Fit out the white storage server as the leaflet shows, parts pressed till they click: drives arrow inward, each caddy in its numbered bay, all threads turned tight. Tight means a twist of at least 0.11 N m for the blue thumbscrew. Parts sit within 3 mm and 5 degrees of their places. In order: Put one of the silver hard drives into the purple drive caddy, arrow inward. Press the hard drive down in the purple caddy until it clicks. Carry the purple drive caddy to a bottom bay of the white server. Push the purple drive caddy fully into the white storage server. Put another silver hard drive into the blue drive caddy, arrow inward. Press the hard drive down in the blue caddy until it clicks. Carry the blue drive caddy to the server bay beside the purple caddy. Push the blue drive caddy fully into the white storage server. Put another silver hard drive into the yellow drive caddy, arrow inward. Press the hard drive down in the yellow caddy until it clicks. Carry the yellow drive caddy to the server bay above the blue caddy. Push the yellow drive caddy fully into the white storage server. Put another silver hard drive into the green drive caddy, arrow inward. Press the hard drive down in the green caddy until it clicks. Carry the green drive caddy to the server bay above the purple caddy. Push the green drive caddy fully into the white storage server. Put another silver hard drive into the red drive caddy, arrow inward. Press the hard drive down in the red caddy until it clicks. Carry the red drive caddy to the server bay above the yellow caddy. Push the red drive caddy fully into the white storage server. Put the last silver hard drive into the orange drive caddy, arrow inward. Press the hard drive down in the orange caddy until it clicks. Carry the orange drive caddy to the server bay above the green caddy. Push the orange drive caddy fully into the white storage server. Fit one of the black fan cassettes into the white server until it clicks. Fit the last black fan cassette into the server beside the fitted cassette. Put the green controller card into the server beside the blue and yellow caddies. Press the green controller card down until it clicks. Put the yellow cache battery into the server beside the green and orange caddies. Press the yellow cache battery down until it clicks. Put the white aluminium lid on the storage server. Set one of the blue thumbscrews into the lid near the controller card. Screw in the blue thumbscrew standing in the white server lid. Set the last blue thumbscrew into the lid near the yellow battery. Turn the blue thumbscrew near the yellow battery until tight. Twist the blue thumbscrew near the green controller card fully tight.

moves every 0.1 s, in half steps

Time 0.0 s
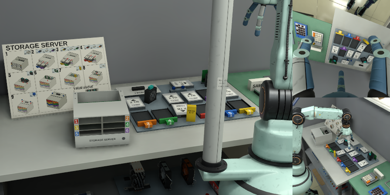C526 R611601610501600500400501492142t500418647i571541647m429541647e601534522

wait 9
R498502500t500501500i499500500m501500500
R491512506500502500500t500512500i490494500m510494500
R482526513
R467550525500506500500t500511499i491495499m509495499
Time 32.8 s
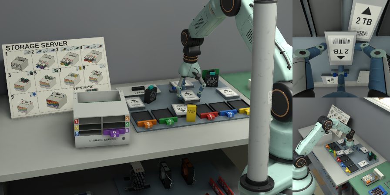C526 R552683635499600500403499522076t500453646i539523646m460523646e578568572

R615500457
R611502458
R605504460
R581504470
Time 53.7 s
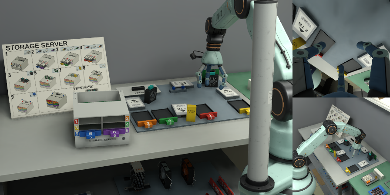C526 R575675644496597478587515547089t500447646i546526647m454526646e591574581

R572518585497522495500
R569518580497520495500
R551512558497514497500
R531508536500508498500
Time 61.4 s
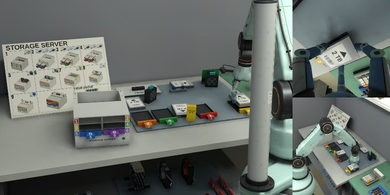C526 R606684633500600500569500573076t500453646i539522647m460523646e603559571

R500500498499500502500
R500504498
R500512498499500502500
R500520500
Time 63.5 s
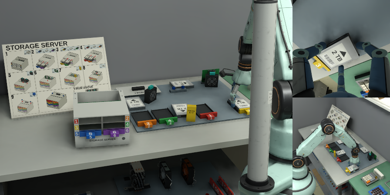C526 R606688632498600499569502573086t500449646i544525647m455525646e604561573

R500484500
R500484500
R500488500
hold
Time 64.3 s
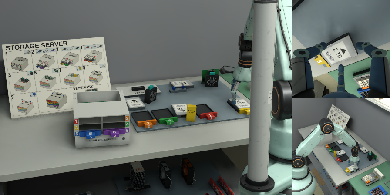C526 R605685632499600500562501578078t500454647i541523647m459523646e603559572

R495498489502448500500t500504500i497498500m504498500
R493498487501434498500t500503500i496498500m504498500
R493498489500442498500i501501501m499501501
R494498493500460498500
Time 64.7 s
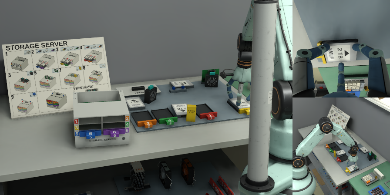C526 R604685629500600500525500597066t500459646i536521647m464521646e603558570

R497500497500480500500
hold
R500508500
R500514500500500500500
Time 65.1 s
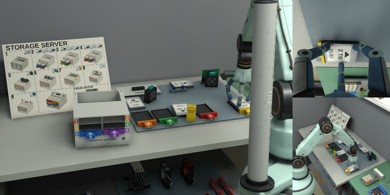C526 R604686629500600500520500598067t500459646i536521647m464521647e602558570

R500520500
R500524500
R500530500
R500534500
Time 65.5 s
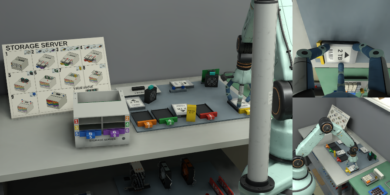C526 R604687629500600501519499598067t500459646i536520646m464520646e602559571

R500536500
R500534498t500504500i495498500m505498500
R500524498t500510499i488494498m512494499
R500514498t500516497i480489495m520490496
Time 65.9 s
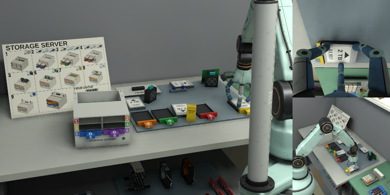C526 R604687629500600500519500598062t500461646i533518645m464520645e602559571

R500512498t500517496i478488494m522488494
R498510499t500509498i490494497m516491496
Rt500500501i502502502m501499501
Rt500485505i518511506m482510506
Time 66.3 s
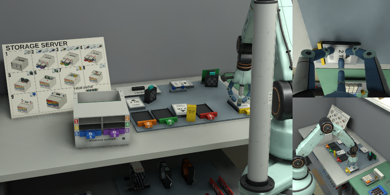C526 R604687629500600499519501598033t500471643i520511643m481511642e602559571

Rt500482504
Rt500481504i515509503m485509503
Rt500484502i512507502m487508502
Rt500489502m490506502
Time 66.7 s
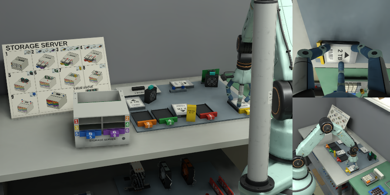C526 R604687629500600500519500598061t500459646i532519646m468518645e602559571

R500504498t500477500i519511500m480512501
R500494498t500474499i523513500m476514500
R504484493500492500500t500480498i522512499m476514499
R510480483500476500500t500497499i505503499m493504499
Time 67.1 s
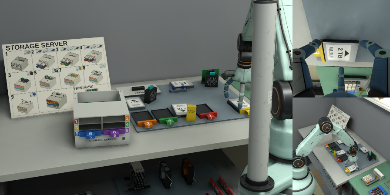C526 R604685629500600500517500599109t500435646i553531646m447531646e602557570

R516486473502458500500t500509500i495497500m505497500
R522494464500442500500t500511501i492495501m509495501
R522502464500446500500t500508501
R517506475500462500500
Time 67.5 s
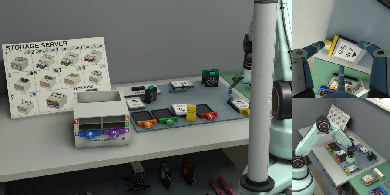C526 R609683621500600501477499597094t500445647i548527647m452528647e604553565

R507506488500478500500
R501502496i499500500
hold
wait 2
R502502500
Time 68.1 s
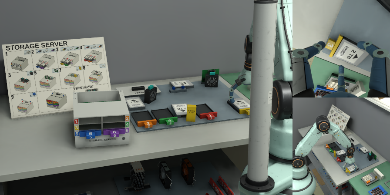C526 R609684620500600500471500596093t500446647i547527647m453528647e604553565

R501512496500498500500
R501522494500494500500
R499526496
R500524498
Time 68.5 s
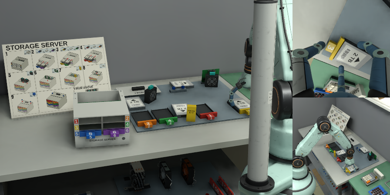C526 R609688619500600500468500595093t500446647i547527647m453528647e605555567

R500514498
hold
R500500500
hold
Rt500504500i496497500m504497500
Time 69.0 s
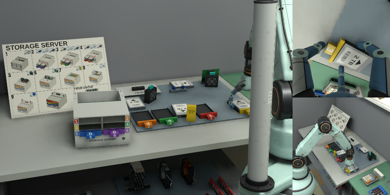C526 R609689619500600500468500595093t500446647i547527647m453528647e605555568

hold
Ri496497500m504497500
Rt500504500i496498500m504498500
Rt500504500i496498500m504498500
Rt500500499i499500500m501500500
Rt500505499i492496499m508496499
hold
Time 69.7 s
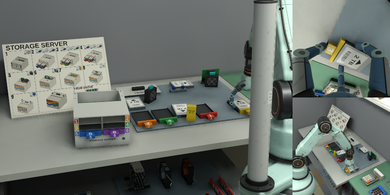C526 R609689619500600500468499595080t500451646i542524647m458524646e605555568

Rt500507500i492496499m508496499
Rt500508499i491495499m509496499
Rt500509499i489494499m510495499
Rt500509499i488493498m512494499
Rt500510499i487493498m513493498
R500500502t500511499i486492498m514493498
R500488500t500512498i484492497m515492497
R498476500
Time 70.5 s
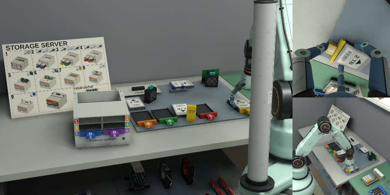C526 R609688619500600501468499595077t500454646i541522647m459523646e605555567

R490466492t500513498i482491496m517491497
R477460483i481490496m519490496
R452464464t500514498i480489496m520490496
R431470447500502500500i479489494m521489495
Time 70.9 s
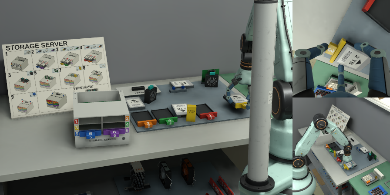C526 R602680614500600500469500595076t500455646i540522647m460523646e602549560

R417472438
R409470432500502500500t500515497i478489494m522489495
R409470430500502500500
R409468432500502502500
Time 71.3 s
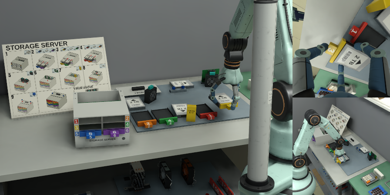C526 R582674599501600501470499595075t500455646i540522646m459522646e595543548

R407468430500504502500
R407470430
R407474430
R407476430499502502500
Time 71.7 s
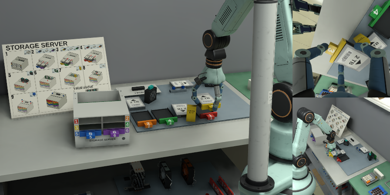C526 R562668584501600502472498596075t500455646i540522646m459522646e591538536

R407478432499504502500
R404480429
R404482429500502502500
R404480429500502502500i478489495m523490495
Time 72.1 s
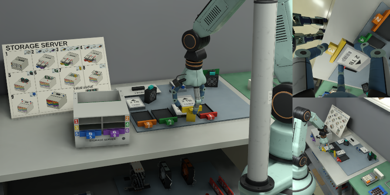C526 R541664569500600502474498597075t500455646i540522646m459522646e588537529

R403480431500502502500
R403482431500502502500
R405482431499504502500
R405480431
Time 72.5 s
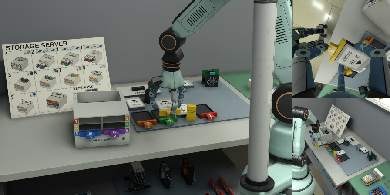C526 R520660554500600503476497597075t500455646i540523646m460523646e581538526

R405482431500502502500
R402482429
R405484431500502500500
R405486431
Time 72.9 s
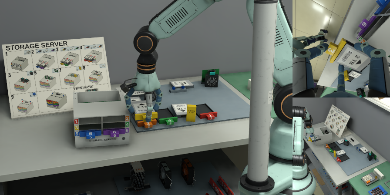C526 R499656538500600503478497597075t500455646i540523647m460523646e571542523

R405492431500502502500
R405502431500504502500
R407522432
R413542437500502502500i477490495m523490495
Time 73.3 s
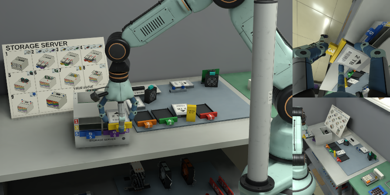C526 R481658525500600504480496598075t500455646i540523647m460523646e556550519

R417554440
R421556445500502502500
R430548466
R444536491
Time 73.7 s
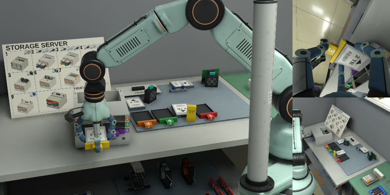C526 R462670513500600504481496598075t500455646i540523647m460523646e540563513

R466520514
R485506530
R496498524
R500498510500502502500
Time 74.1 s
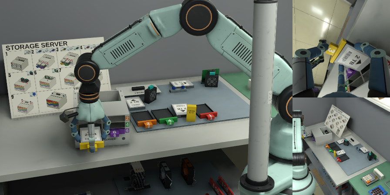C526 R459672517500600504481496598075t500456646i540523647m460524646e536568515

hold
Rt500513498i476490494m523490495
hold
hold
R499498504502500501500
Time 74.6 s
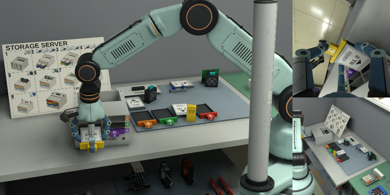C526 R459672518499600504482496598075t500456646i540523647m460524647e537567515

R498498511
R498498519502500501500
R496498524
R494498526
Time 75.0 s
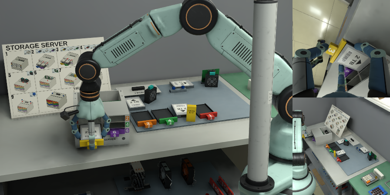C526 R458672522498600505482495598075t500456646i540523647m460524647e537568516

R495498528
R494498534
R493500537
R494500534i476490494m524491494
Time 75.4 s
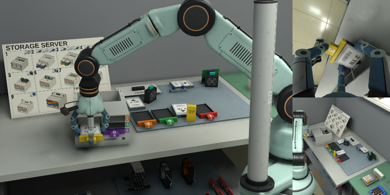C526 R457672528499600505482495598075t500456646i540524647m460524647e536569520

R496500526
R497498515
hold
hold
hold
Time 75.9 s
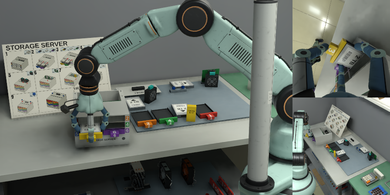C526 R457672532499600505482495598075t500456646i540524647m460524647e535570521

Rt500506499i488495498m512495498
R500500500t500499500i500500501m500500501
Rt500498500i502501500m498501500
Rt500496500i503502500m497502500
R500498500t500489500i508505499m492505499
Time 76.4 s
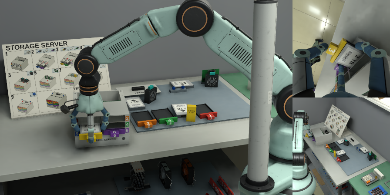C526 R457672532498600505482495598080t500454646i542524647m458525647e535570521

Rm492505499
Rt500493500i505502500m496502500
Rt500498500
R501500494
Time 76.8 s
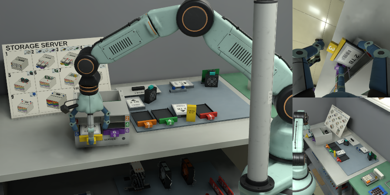C526 R457672532498600505482494598097t500444646i549528647m451529646e536570521

R504502483
R507504463
R511504442
R513506429
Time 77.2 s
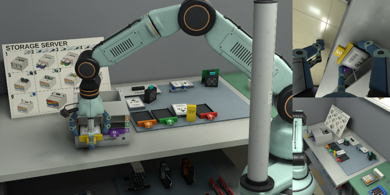C526 R458673526498600505482494598096t500444646i549528647m452528647e536569518

R515510426
R521510441498502500500
R531508466498508500500
R544506487500516500500
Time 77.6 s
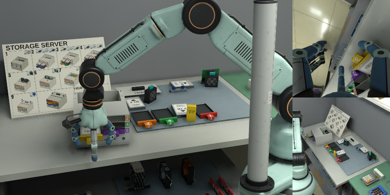C526 R463675512498600505484495599096t500444646i549528647m452528647e538565512

R556506501500520498500
R544502510500516498500
R517498519500508500500
R499496523
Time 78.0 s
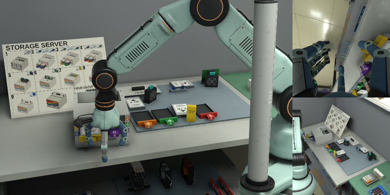C526 R471675514499600505495495600096t500444646i549528647m452528647e542561514

R496494524
R494494532i500503500
R491496547
R490498550i501504499
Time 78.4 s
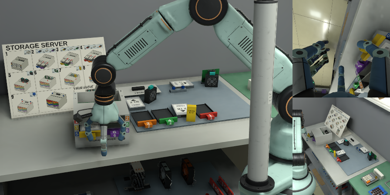C526 R470674521499600505495495600095t500444646i548526647m452528647e542561517

R492500543
R494500532
R496500524i501502500
R497500513
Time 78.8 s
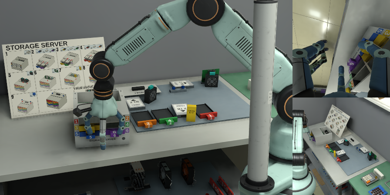C526 R468674528499600505495495600096t500444646i548528646m452528647e542563520

hold
hold
hold
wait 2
R503498487t500502500i497499500m503498500
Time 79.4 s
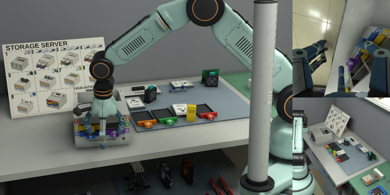C526 R468674529499600505495495600096t500444646i548528646m452528647e542563520

R508492475500502500500t500508500i490494500m510494500
R520468491498506500500t500514499i482489498m517490498
R531444519499512502500t500518498i478487496m521488496
R542430547500516502500t500496500i506504500m494503500
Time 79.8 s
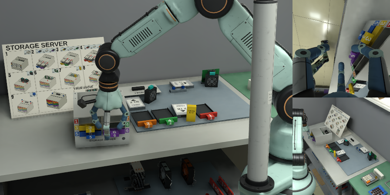C526 R473665529498600505502495600058t500459645i530517644m469518644e547557520

R552432568500520502500t500490501
R559456582499524504500i515509502
R568482594499528504500
R571496596499530502500
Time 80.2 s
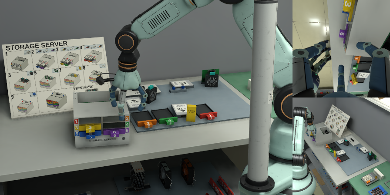C526 R487657548495600505521496598088t500447647i545526646m455526646e560548526

R571498598499530504500
R571504596501528504500
R571512596501528504500
R569518598499530504500
